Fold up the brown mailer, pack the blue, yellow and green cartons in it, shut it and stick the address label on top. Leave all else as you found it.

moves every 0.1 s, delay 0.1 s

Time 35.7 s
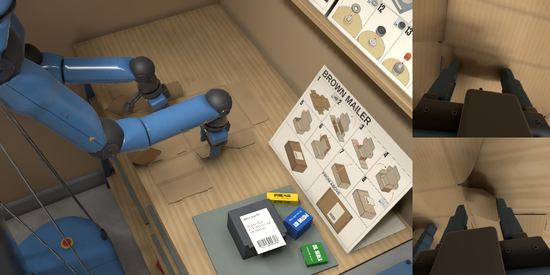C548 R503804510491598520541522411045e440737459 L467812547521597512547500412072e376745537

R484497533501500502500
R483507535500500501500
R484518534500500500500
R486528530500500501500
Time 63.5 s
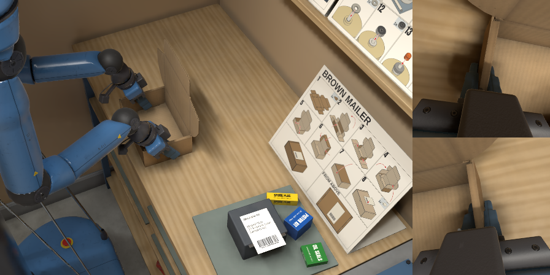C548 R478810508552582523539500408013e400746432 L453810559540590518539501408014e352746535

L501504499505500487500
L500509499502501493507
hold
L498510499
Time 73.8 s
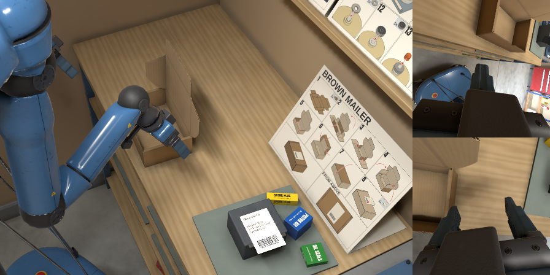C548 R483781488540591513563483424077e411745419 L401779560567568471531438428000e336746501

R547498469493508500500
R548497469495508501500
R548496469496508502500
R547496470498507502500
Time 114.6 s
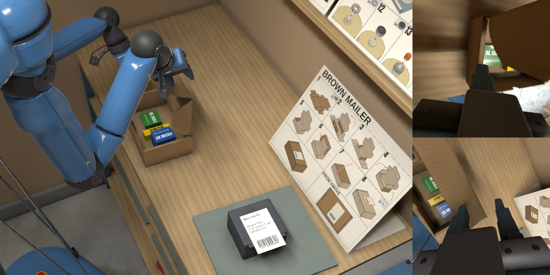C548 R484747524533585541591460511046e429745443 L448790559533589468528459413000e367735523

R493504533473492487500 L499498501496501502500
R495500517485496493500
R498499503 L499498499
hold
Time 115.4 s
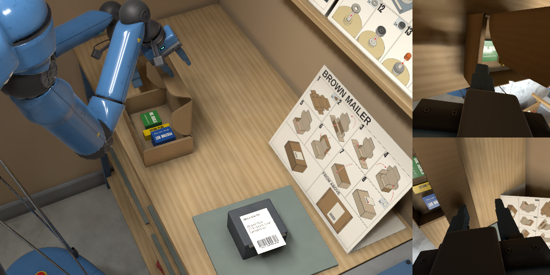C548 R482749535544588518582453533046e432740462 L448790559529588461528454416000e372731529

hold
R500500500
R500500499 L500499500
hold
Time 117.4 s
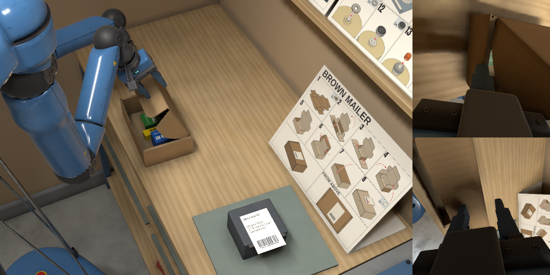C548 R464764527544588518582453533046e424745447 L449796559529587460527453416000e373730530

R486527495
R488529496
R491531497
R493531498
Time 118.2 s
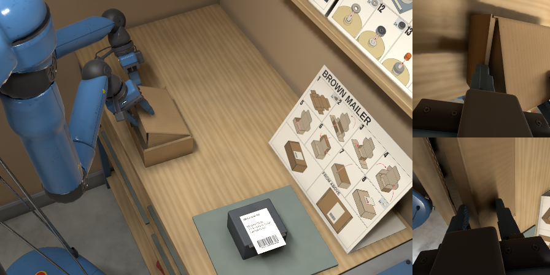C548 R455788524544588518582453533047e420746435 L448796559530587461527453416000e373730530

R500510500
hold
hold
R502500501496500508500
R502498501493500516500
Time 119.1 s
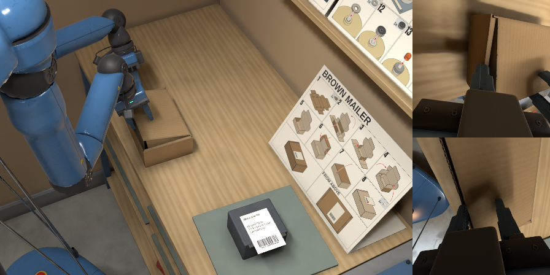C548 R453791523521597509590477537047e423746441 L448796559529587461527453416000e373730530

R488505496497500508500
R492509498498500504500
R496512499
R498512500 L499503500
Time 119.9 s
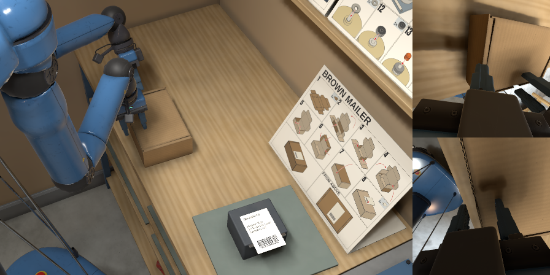C548 R448797521509600504592490538046e423746442 L448792559529587461527454416000e372730529

hold
L501500501
hold
hold
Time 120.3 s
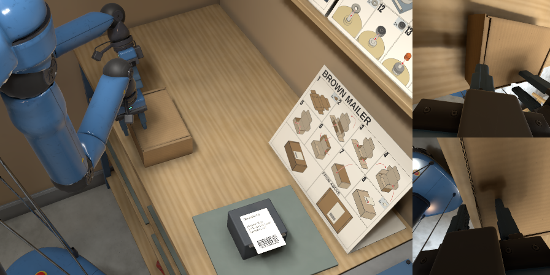C548 R448797521509599504592490538046e423746442 L448791559529588461527454416000e372730529

R507491493500509503481 L501497508506511493500
R514480485501520505500 L503494517512523486500
R520482480502528505500 L503492519514528484500
R523491475502533505500 L503492518514528485500
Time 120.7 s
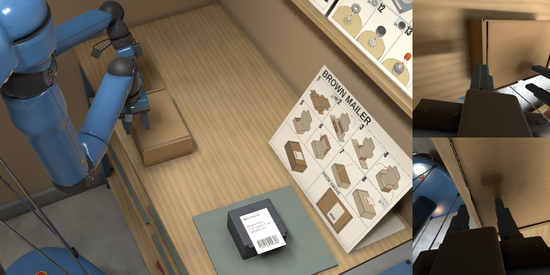C548 R451793518506600503597493524046e423746440 L449790563532588464508459409000e372730530

R524496473502535505500 L503492518514528484500
R524497473502535506500 L503491518514528484500
R524496474502535506500 L503491518514527484500
R525497474502535506500 L502492518514527484500
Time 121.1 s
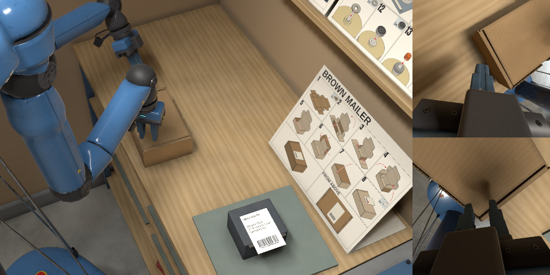C548 R461790507500600505596502473027e423746435 L450786571538586467460483410000e372728533

R525497474501535506500 L503492518514528484500
R524497474501535506500 L503492517514526485500
R524497474501535506500 L501495510509516491500
R524497473501535506500
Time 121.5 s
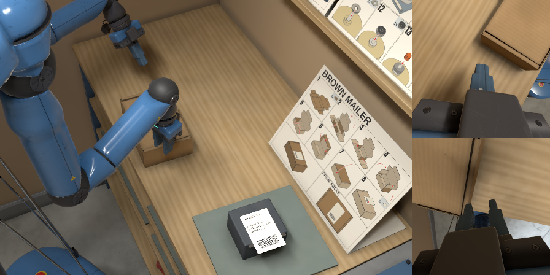C548 R472789495494599510568512427027e422746432 L451783579545583468427513433000e372726538

R524496473501535506500
R524496474501534507500 L500500499
R525497474501534507500
R525497474501535508500
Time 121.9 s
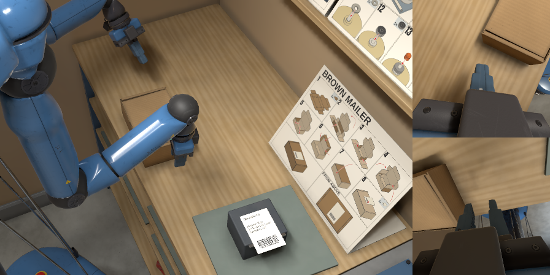C548 R482787483490598516520518404027e422746431 L451782579546583468424517437000e372725538

R524497474501535508500
R524497474501534508500
R524497474501534508500
R524497473501534509500
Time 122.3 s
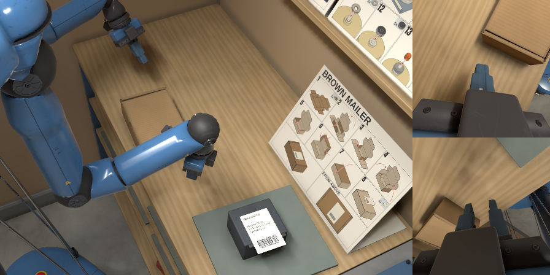C548 R493786472489596524466519408027e426746432 L452783579546583468424517437000e372725538

R524496473502534509500
R524497474502534509500
R525497474502534509500
R525497474502534510500
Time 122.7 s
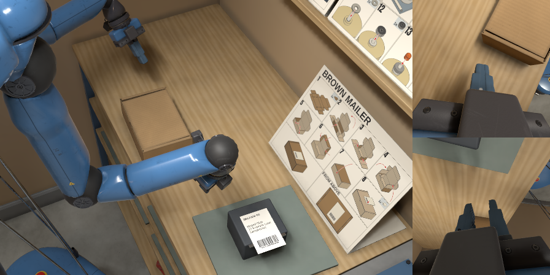C548 R504784460490594533422513439027e432746431 L451783579546583468424517437000e372725538

R524496474502534510500
R524496474503534510500
R525497473504533511500
R525497473505533511500
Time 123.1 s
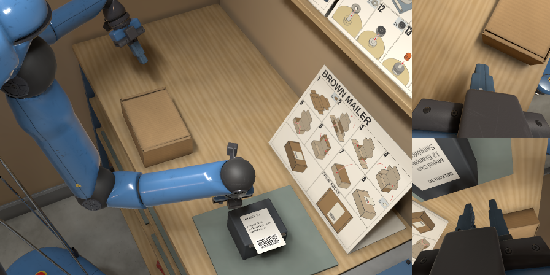C548 R515783448495591541401501487027e439744429 L451783579546583468424517437000e372725538

R524497473504533511500
R524496473504533512500
R525496474505533512500
R525496473506533511500
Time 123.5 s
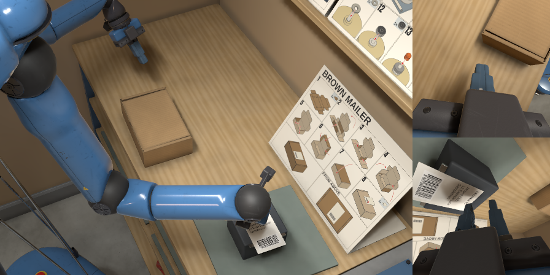C548 R526782436502587548408482535027e447742424 L452783579546583468424517437000e372725538

R524497473507533512500
R524497473507533512500
R525496473507533512500
R523496475507530511500
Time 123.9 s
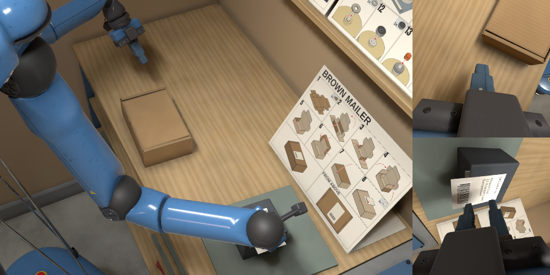C548 R537780425512583554441462571027e454739418 L451783579546583468424517437000e372725538

R514498484505518507500
R505499495
R500499500499501500500
hold
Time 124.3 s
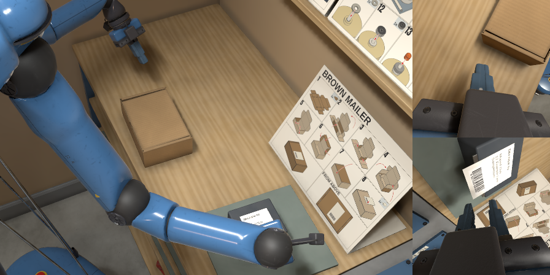C548 R543779417518581556468451581027e458736414 L452783579546583468424517437000e372725538

hold
hold
hold
R500500499 L500499499
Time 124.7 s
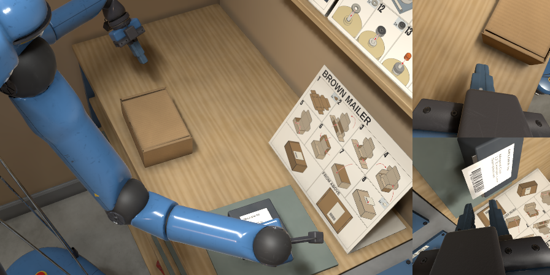C548 R543779418519581555469452582027e458737415 L451783579546583468424517437000e372725538

L499499498
hold
hold
hold
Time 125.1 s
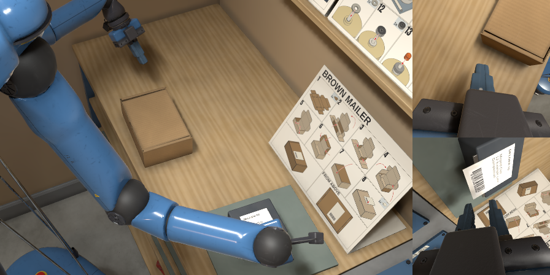C548 R543779417519581555468452582027e458737415 L451783579545583468424517437000e372726538

R498509501507500502500
R497518503513500505500
R496522503515500506500
R497522503513500505500
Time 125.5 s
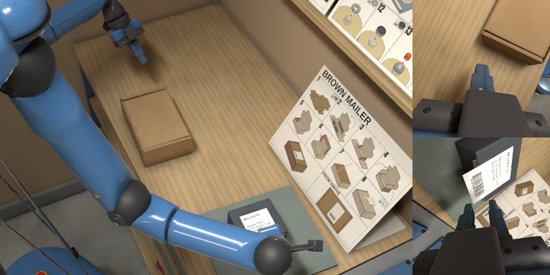C548 R542783418516576563470443576027e460735413 L451783579546583468424517437000e372726538

R497520502508501503500
R498516501503500501500
R499510500
R499503500
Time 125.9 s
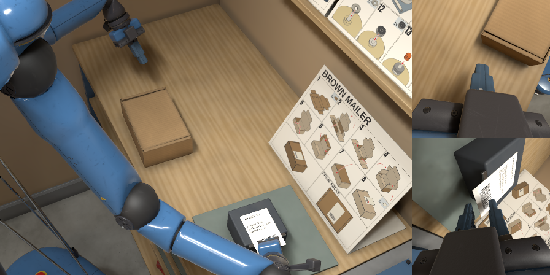C548 R541792419512567573474431568027e464732409 L451782579545583468424517437000e372726538

R498500504
R497500508
R496500510
R496499509500500500496
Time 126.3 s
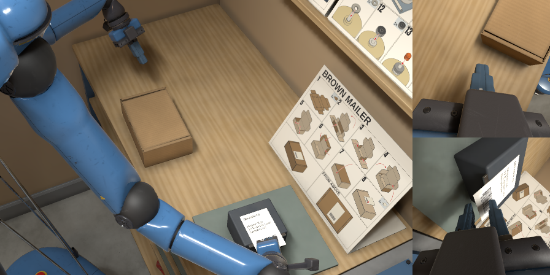C548 R540793421512568573473432568027e463733410 L451782579546583468424517437000e372726538

R498496505
R500492501500500500492
R500491501
R499492502500500500495
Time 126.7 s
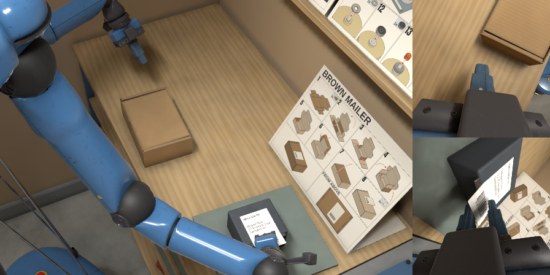C548 R540791423512568572473432568019e461735412 L451782579546583468424517437000e372726538

R499493503
R499494503500500500486
R499497501
R500499499
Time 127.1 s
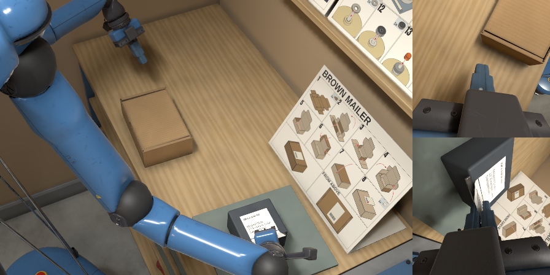C548 R539788424512568572473432569001e460736413 L451783579546583468424517437000e372726538

R500500498501500500500
hold
hold
hold
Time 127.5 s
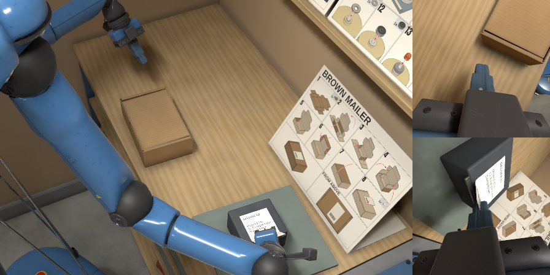C548 R539788424512568573474432568000e460735413 L451783579546583468424517437000e372726538

R499494501496500498500
R498487503493500497500
R497481507490500496500
R495477511488500495500
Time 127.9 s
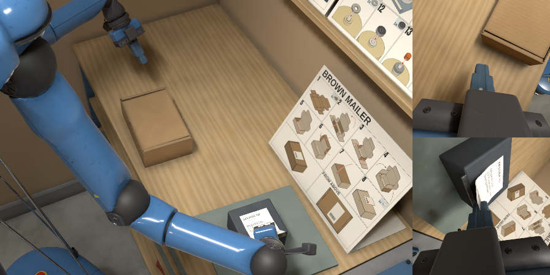C548 R539786425514571569473436572000e457737415 L451783579545583468424517437000e372726538

R493475514488500495500
R493477517488500495500
R493478519490499496500
R493478519492499497500
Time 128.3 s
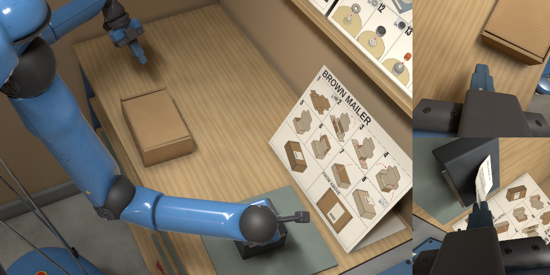C548 R537775430520582554469453582000e450741421 L451782579546583468424517437000e372726538

R495475513494500498500
R497474507497500499500
R499482503
hold
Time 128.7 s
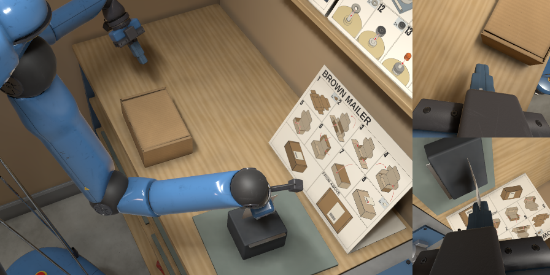C548 R534765436523586546467462586000e448742424 L451783579546583468424517437000e372726538

R500500499500500500500
hold
R498500502499498499500
R491501510494487495500
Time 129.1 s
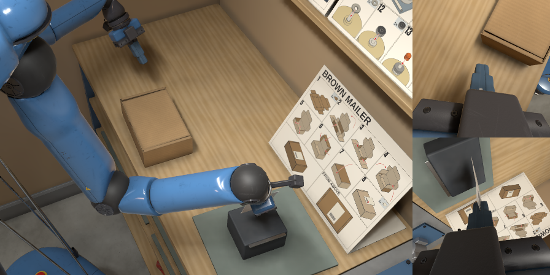C548 R534763436523586546467462587000e448742424 L451782579546583468424517437000e372726538

R483502519489476490500
R479502523487471488500
R478503523486470488500
R479503523486471489500
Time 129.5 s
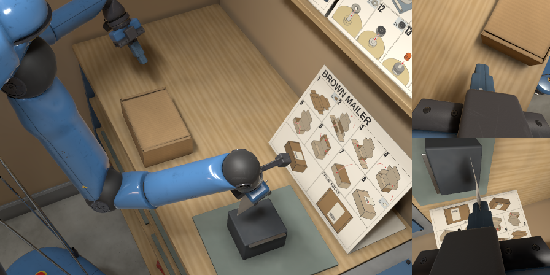C548 R528764443520589540438480576000e443743427 L451782579545583468424517437000e372726538

R480503522486471489500
R480503521485471490500
R480503522485471490500
R480502522485471490500
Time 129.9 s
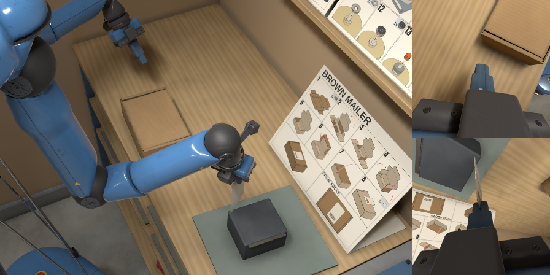C548 R518766454521594527408510537000e433745432 L451782579545583468424517437000e372726538

R480502522485471490500
R480503522484471491500
R481503521483471491500
R481503521483471492500
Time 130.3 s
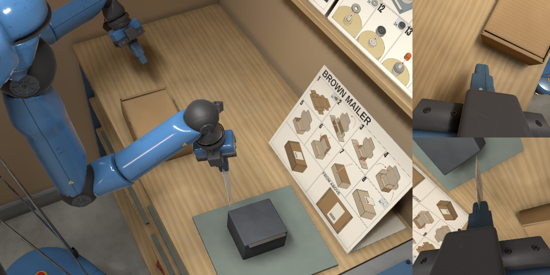C548 R511767463525596515403526496000e428746432 L451782579545583468424517437000e372726538

R480503521482471493500
R480503521482472494500
R481503521482472494500
R481503521481472494500
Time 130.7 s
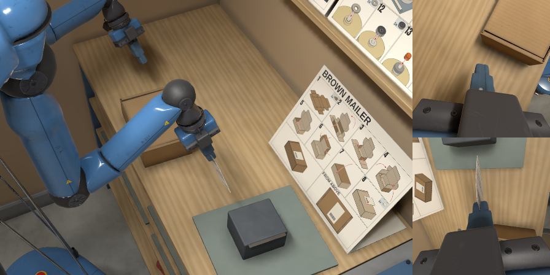C548 R502768472532595501419528448000e423746432 L451782579545583468424517437000e372726538

R480503522481472494500
R481502522481472495500
R481503521479473497500
R481503521479474497500
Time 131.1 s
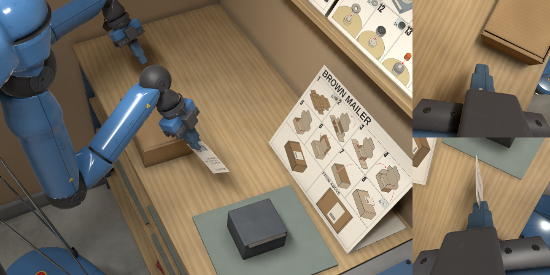C548 R494769482543590490452513413000e421746431 L451782579545583468424517437000e372726538

R481503521479473497500
R481503521479473497500
R481502521479473497500
R481502521478474498500
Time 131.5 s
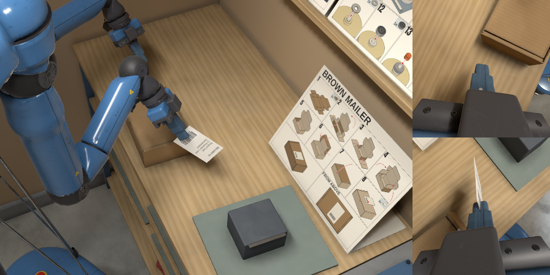C548 R485771491554582480491483402000e422746434 L451783579545583468424517437000e372726538

R481503521477474498500
R481503521477475498500
R481503520477475498500
R481502521477475499500
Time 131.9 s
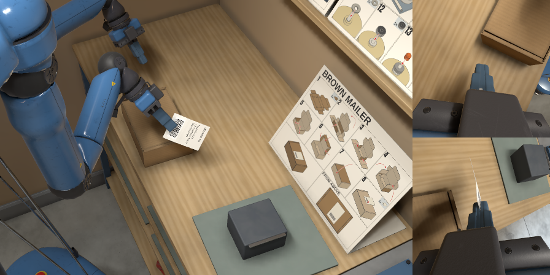C548 R477772501565572477526450417000e422746438 L451782579545583468424517437000e372726538

R481503521477474499500
R481503521477475498500
R481503521477475497500
R480502522477475497500
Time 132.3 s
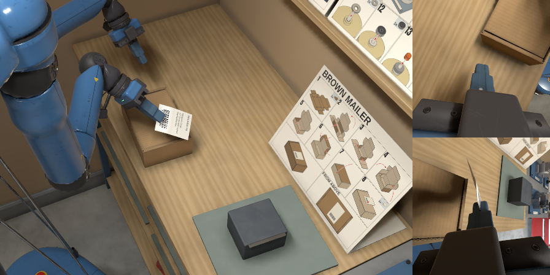C548 R468773510575563480550426455000e420745443 L451782579545583468424517437000e372726538

R480503522476475496500
R481508521477476496500
R483512518480479497500
R490517511488487499500
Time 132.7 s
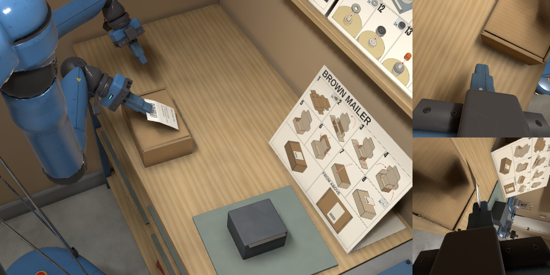C548 R460775520585552489553415505000e418745446 L451782579546583468424517437000e372726538

R496522504496495500500 L502500497500501500500
R498523499 L510502479498506501500
R496522498 L520503459497511502500
R496522497 L524503450497513503500
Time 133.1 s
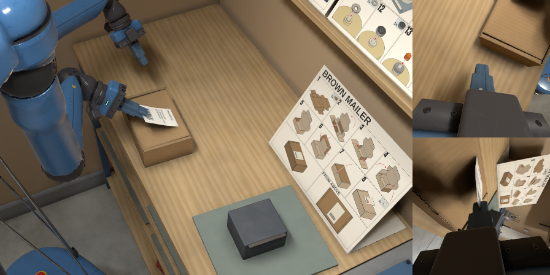C548 R457785523586550494550416520000e417745448 L454783573543583464420515441000e375725536

R496520497 L524503450496513503500
R497512498 L523504450496513503500
R499504500 L522504450497512502500
L521506451497509501500
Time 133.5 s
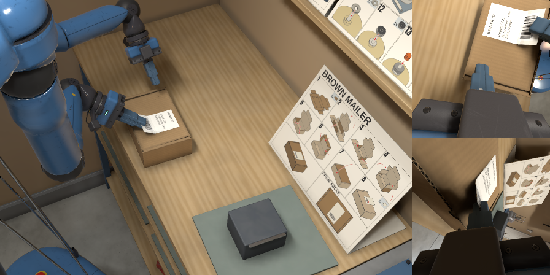C548 R455792522586550494550416520000e417744448 L463785553532583453411509455000e382722533

L520509453
L517513458500501500500
R499499500500500500513 L513516465500501500500
L507517481
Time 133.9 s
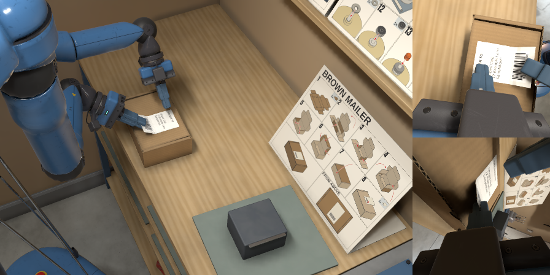C548 R455792522586550494550416520000e417744449 L472789533527582449407507463000e388721525

L502516495
L500509501
hold
hold
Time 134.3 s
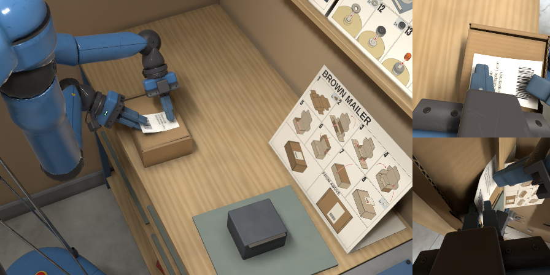C548 R455792522586550494550416520013e417744449 L474794528527581448407508464000e392719524

hold
hold
hold
hold
